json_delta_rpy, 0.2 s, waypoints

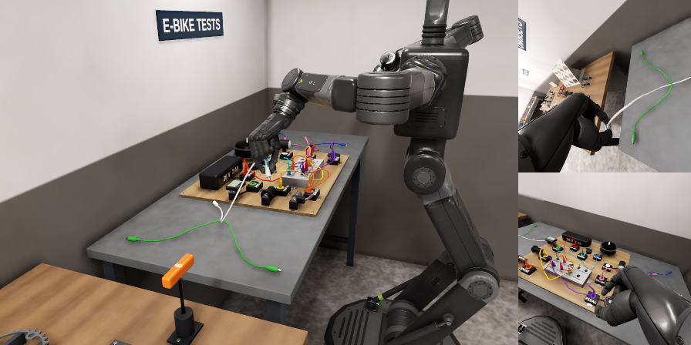R 235 -402 1084, -2 46 -89, 100 5 0, 11, tips 15 29 125, 15 65 126, 6 44 74, -10 41 66, -21 39 60. L 351 429 1075, -16 16 -97, -74 -68 1, 0, tips 14 -36 124, 19 -57 125, 7 -45 63, -10 -43 56, -22 -42 51. Base. Camera 15 1320 1421, 35 -87 -35, -93 -36 -2

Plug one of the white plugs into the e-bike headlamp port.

{"right": {"position": {"x": -0.2, "y": 0.0, "z": 0.1}, "rotation": {"roll": -0.1, "pitch": -0.1, "yaw": 0.4}, "grip": 0.12, "thumb": {"thumb_x": 0.0, "thumb_y": 0.1, "thumb_z": 0.0}, "index": {"index_x": 0.2, "index_y": 0.6, "index_z": -0.2}, "middle": {"middle_x": -0.2, "middle_y": 0.2, "middle_z": -0.5}, "ring": {"ring_x": 0.0, "ring_y": 0.0, "ring_z": 0.1}, "little": {"little_x": 0.6, "little_y": -0.7, "little_z": -0.5}}, "left": {"position": {"x": 9.7, "y": 22.5, "z": 78.1}, "rotation": {"roll": -13.1, "pitch": -11.2, "yaw": -15.6}, "thumb": {"thumb_x": 5.1, "thumb_y": -11.9, "thumb_z": -3.5}, "index": {"index_x": -0.9, "index_y": 11.9, "index_z": -4.5}, "middle": {"middle_x": -0.1, "middle_y": 0.3, "middle_z": 0.5}, "ring": {"ring_x": -0.2, "ring_y": -0.3, "ring_z": -0.1}, "little": {"little_x": 0.4, "little_y": 0.0, "little_z": -0.1}}, "base": {"forward": 0.7, "left": -0.8, "turn_left": 0.0}}
